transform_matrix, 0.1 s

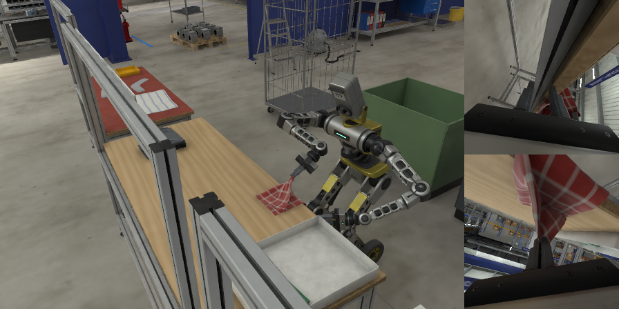R 514 76 922, 91 6 -41, -28 80 -53, 3. L 497 265 752, 74 -66 -14, 17 -2 99, 30. Base. Camera 1518 1266 1977, -42 -75 -51, -86 51 -6
right matrix: -0.298 -0.285 0.911 0.514 -0.597 0.800 0.055 0.076 -0.745 -0.528 -0.409 0.922; gripper: 0.003
left matrix: 0.650 0.170 0.741 0.497 0.754 -0.015 -0.657 0.265 -0.101 0.985 -0.138 0.752; gripper: 0.030
base: 0.000 0.000 0.000

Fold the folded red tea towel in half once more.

right matrix: -0.363 -0.243 0.900 0.518 -0.502 0.864 0.031 0.064 -0.785 -0.441 -0.436 0.930; gripper: 0.000
left matrix: 0.649 0.170 0.742 0.497 0.754 -0.017 -0.656 0.265 -0.099 0.985 -0.140 0.751
